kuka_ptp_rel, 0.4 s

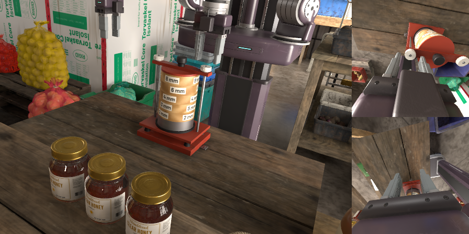R joints 39 10 21 116 0 33 -129, 304 -388 1057, 0 0 -100, -100 0 0, 50. L joints -32 4 33 107 0 37 29, 335 19 1057, 0 0 -100, -3 -100 0, 50. Torso joints 790. Base. Camera 1095 343 1241, -80 -43 -42, -51 86 9

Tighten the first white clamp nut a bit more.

L: PTP_REL {A1 0.08, A2 0.54, A3 0.44, A4 -0.10, A5 0.04, A6 -0.83, A7 0.01}
